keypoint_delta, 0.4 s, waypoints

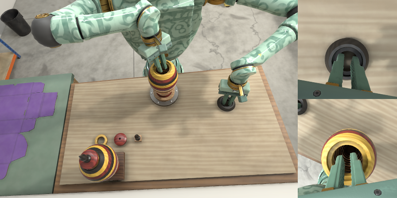R -13 583 413, 20 95 -24, -78 0 -62, 12. L 275 786 343, -4 98 -21, -97 1 22, 14. Base. Camera 1679, -10 90 43, 99 11 0

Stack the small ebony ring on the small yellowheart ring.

R501497501496499497502499503 L498498500497501501506501500 B500500500
